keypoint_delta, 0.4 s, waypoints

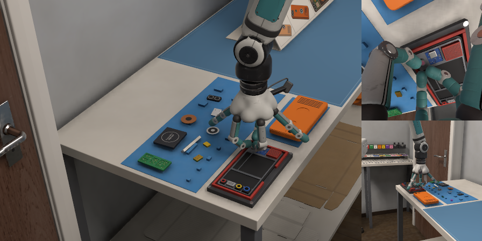R 116 845 1119, 0 100 -1, -37 0 -93, 13, tips 0 -14 133, 111 -36 131, 9 11 133, -9 12 133, -113 -37 129. Base. Camera 874, -4 57 82, 100 6 0

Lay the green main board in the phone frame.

R486494498521500518480500483t500486500i502499498m509511500r492511500l501500500 B500500500
